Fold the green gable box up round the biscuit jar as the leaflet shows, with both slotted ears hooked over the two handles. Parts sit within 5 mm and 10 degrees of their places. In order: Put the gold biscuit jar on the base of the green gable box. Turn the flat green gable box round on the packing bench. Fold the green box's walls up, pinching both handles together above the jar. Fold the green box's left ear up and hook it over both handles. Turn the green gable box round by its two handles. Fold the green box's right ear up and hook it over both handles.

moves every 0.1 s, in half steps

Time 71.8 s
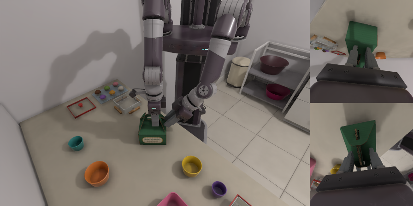C541 R495639381500600500502500600047e500526424 L508642380436577501498500400031e565541414

R501456504500500500522 L538486501500500500535
R501434504 L557478502
R503420503500500500517 L568476503500500500522
R502422501 L567476501
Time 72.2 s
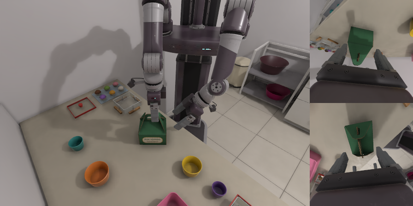C541 R496625381500600499502501600086e501517428 L520638380436577501498500400082e572536414

R501428502500500500508 L561478500500500500512
R499444502 L546482501
R501458502 L534488500
R501478502 L519494501
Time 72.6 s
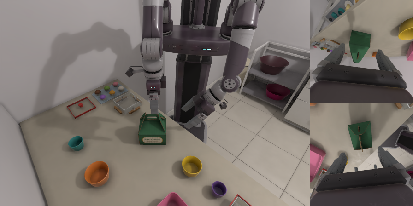C541 R496615381500600499502501600094e501510432 L529635380436576501498500400094e578532414

hold
hold
hold
hold
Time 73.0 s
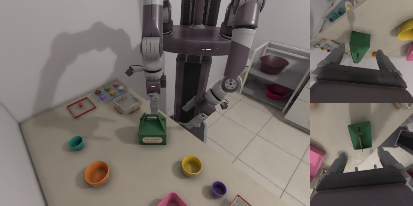C541 R496615381500600500502500600094e501509432 L529635380436577501498500400094e579532414

hold
hold
hold
hold
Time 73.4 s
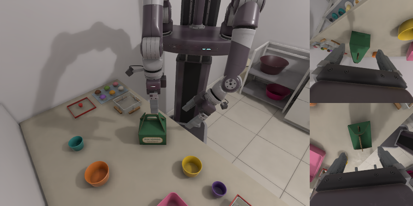C541 R496615381500600500502500600094e501509432 L529635380436577501498500400094e579532414

done
